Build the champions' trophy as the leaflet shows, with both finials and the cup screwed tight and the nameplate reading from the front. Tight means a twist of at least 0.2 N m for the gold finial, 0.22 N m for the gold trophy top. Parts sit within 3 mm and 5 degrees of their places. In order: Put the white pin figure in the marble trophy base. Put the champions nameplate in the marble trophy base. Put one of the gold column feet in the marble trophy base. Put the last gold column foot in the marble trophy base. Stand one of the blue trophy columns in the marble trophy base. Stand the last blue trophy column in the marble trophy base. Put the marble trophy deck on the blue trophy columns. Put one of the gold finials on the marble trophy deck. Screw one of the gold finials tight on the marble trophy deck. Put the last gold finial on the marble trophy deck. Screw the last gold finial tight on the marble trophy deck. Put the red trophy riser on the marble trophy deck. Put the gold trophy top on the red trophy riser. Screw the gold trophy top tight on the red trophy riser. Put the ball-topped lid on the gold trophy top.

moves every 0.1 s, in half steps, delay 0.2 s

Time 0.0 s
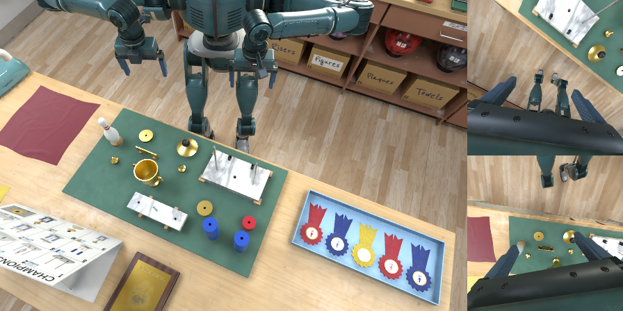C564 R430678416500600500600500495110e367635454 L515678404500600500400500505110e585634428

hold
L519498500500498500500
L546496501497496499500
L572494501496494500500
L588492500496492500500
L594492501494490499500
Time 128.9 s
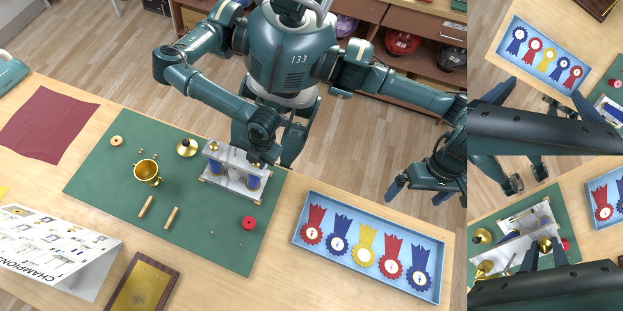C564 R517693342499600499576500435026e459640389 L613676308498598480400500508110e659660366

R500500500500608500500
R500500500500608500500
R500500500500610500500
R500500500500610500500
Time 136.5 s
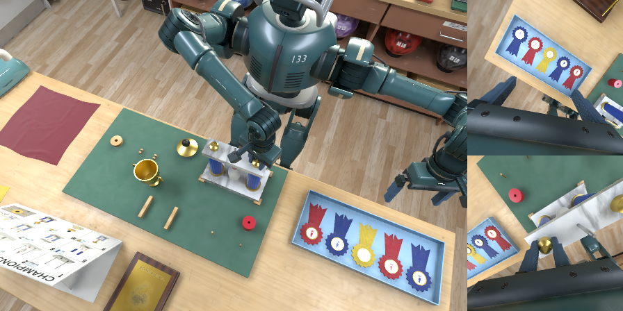C564 R517693342499600500426500567026e469620396 L613676308498598480400500508110e659660366

R500500500500586500500
R499500498500562500500
R499500498500534500500
hold
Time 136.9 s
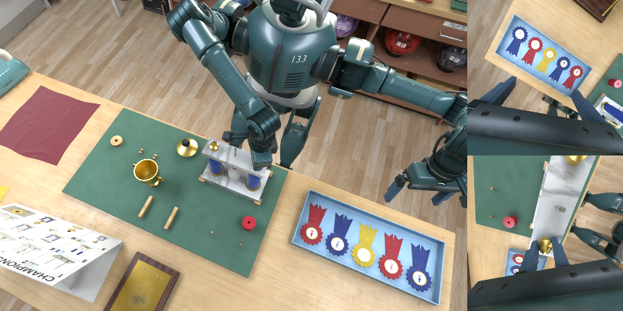C564 R517693342500600500496500600026e475615399 L613676308498598480400500508110e659660366

hold
R499500498500476500511
R499500498500448500500
R500500500500420500500
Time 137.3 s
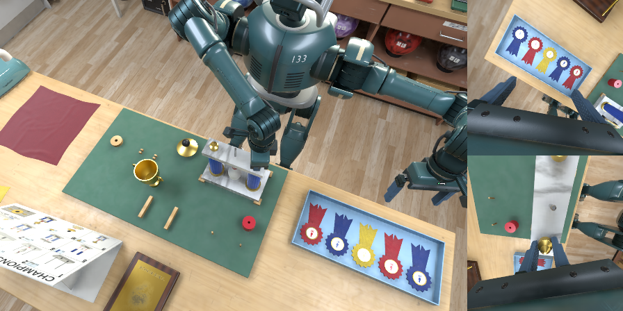C564 R517693343500600500506500600026e476614400 L613676308498598480400500508110e659660366

R501500502500398500500
R500500500501388502500
R500500500501388502500
R500500500500388500500e481522489
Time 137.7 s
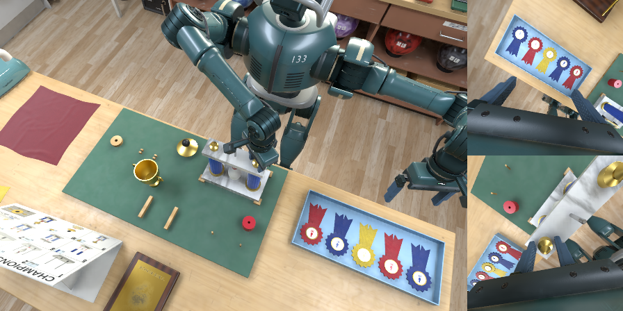C564 R516693342500600500443500582037e471618398 L613676308498598480400500508110e659660366

R500500500500386500500
R501500502500386500500
R500500500500388500500
R500500500500388500500
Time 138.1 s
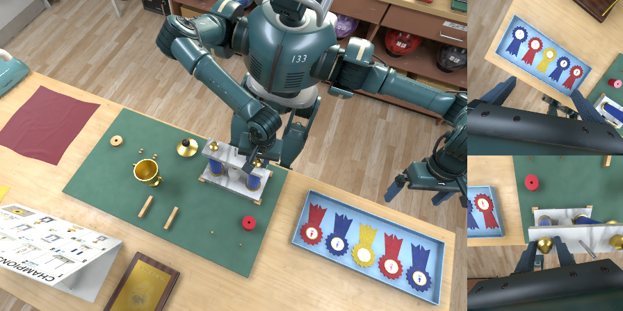C564 R517693342499600500401499511037e467624395 L613676308498598480400500508110e659660366

R500500500500386500500
R500502500500386500500e490522492
R500502500500386500500
R501500502500388500500
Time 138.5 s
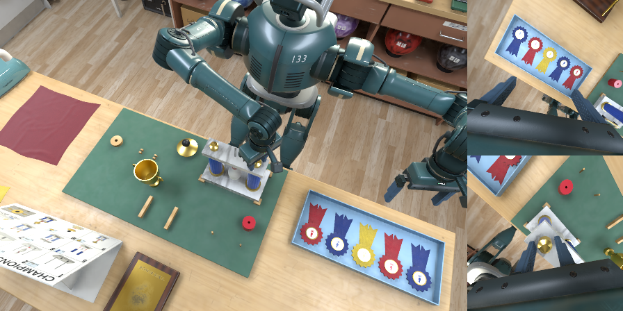C564 R517693342499600499426499433037e463630392 L613676308498598480400500508110e659660366

R500500500500388500500
R500500500501386502500
R500500500501386502500e496518493
R500500500500386500500
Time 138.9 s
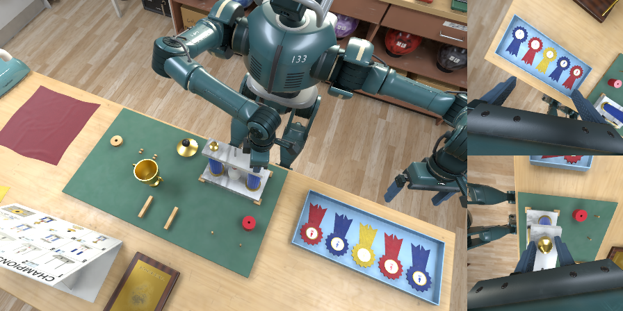C564 R517693342499600499501499400037e460635391 L613676308498598480400500508110e659660366

R498500501500386500500
R500502500503388501500
R500500500501388502500
R500500500500386500500e498512497
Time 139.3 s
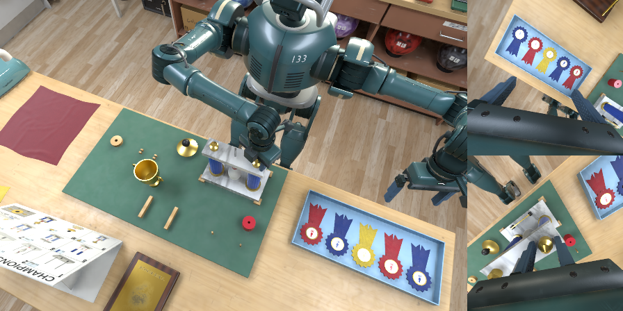C564 R517693343499600499569500427037e459640389 L613676308498598480400500508110e659660366

R500500500500390500500
R499500498500410500500
R499500498500438500463
R500500500500490500500
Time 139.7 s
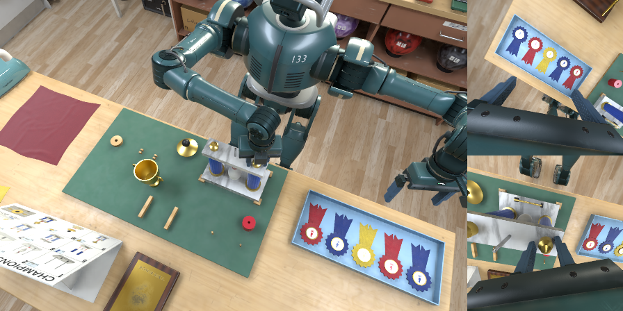C564 R516693342499600499599501511037e458643388 L613676308498598480400500508110e659660366

R501500502500538500500
R500500500500580500500
R499500498500604500500
R499500498500616500500e504476507
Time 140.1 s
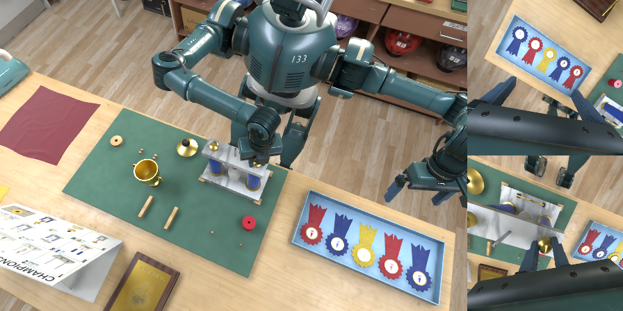C564 R517693342499600499599501515026e458644388 L613676308498598480400500508110e659660366

R500500500500618500500
R498500501500616500500
R498500501500616500500
R500500500500616500500
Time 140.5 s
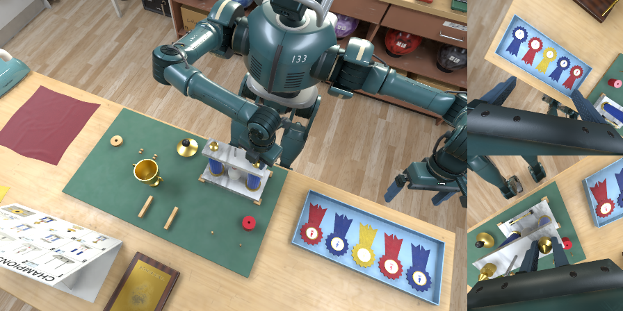C564 R517693342499600499571500430026e459640389 L613676308498598480400500508110e659660366

R500500500500616500500
R500500500500616500500e508472509
R500500500500616500500
R500500500500616500500
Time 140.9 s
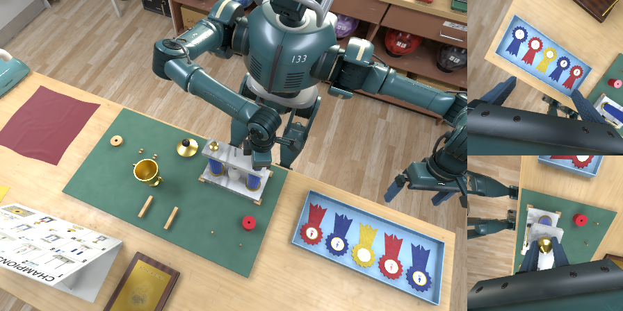C564 R517693342499600500493499400026e460637390 L613676308498598480400500508110e659660366

R500500500500616500500
R500500500500616500500e515470512
R500500500500616500500
R500500500500616500500
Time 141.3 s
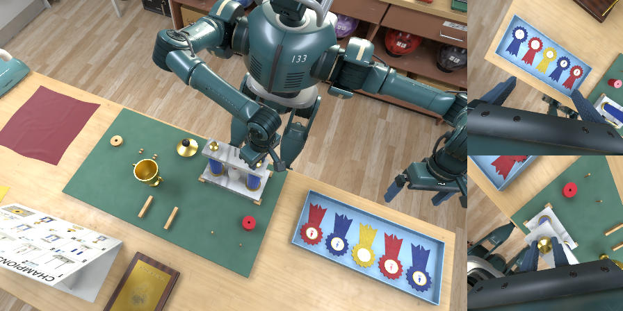C564 R517693342499600500419499441026e462631392 L613676308498598480400500508110e659660366

R500500500500616500500
R500500500500616500500
R500500500500614500500
R500500500500596500500
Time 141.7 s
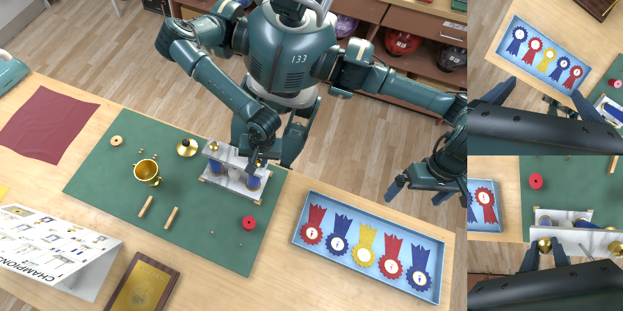C564 R517693342500600500403500523026e466625394 L613676308498598480400500508110e659660366

R500500500500568500500
R499500498500538500500
hold
hold
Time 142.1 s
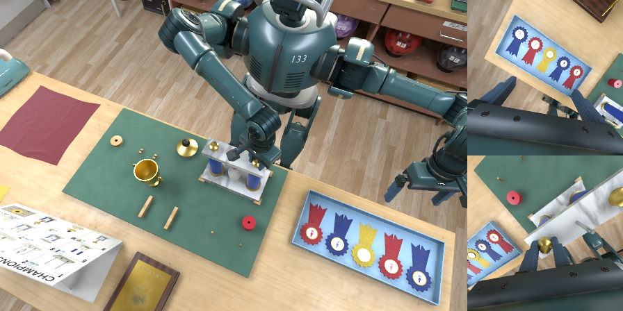C564 R517693342500600500431500573026e469621396 L613676308498598480400500508110e659660366

R500500500500502500511
hold
hold
hold
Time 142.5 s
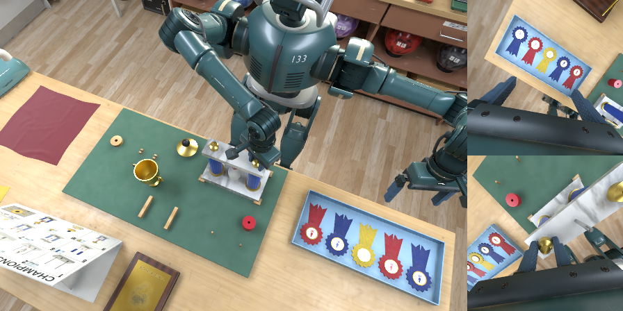C564 R517693342500600500436500577034e469620397 L613676308498598480400500508110e659660366

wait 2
R500470500e507484510
R499442498500498500500
R497434485498494501500
R494448468499488503500
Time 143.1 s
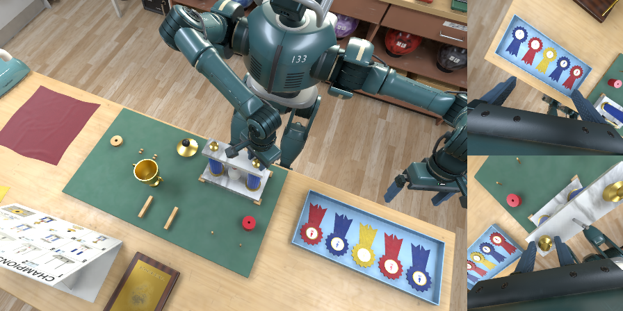C564 R516691342500600500436500577037e470619397 L613676308498598480400500508110e659660366

R490466437496472505500
R484486413493458507529
R485508410492448505500
R486528419490444507500
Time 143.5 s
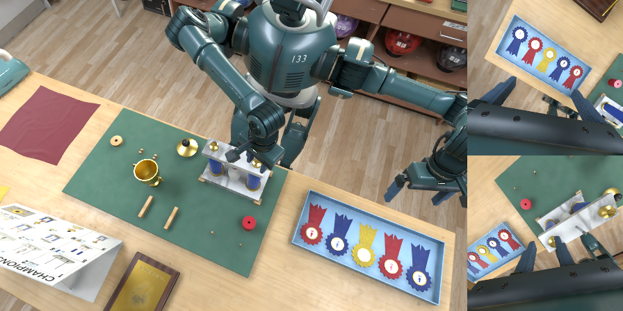C564 R515679333497600497425500566037e473619396 L613676308498598480400500508110e659660366

R488552434487440506500
R492570448486434504500
R498582463484432501500
R500590474483430499500
